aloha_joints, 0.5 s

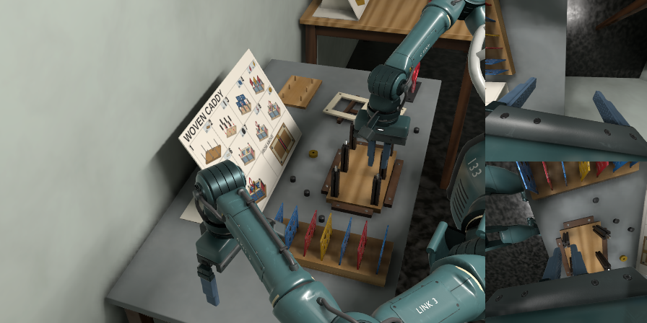R joints 130 26 -113 119 -60 72 -20, 338 -68 158, 0 0 -100, 98 20 0, 19. L joints 130 70 -113 98 105 -103 27, 417 398 215, 0 0 -100, 0 100 0, 110. Torso joints 279. Base. Camera 31 855 954, 46 -62 -63, -83 -55 -8
[2.271, 1.218, -1.966, 1.706, 1.838, -1.806, 0.472, 1.00, 2.264, 0.457, -1.969, 2.083, -1.042, 1.249, -0.357, 0.17, 0.279, 0.000, 0.000, 0.000]

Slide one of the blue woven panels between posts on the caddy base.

[2.271, 1.219, -1.966, 1.707, 1.837, -1.804, 0.472, 1.00, 2.186, 0.097, -1.905, 1.836, -1.009, 1.205, -0.242, 0.17, 0.279, 0.000, 0.000, 0.000]
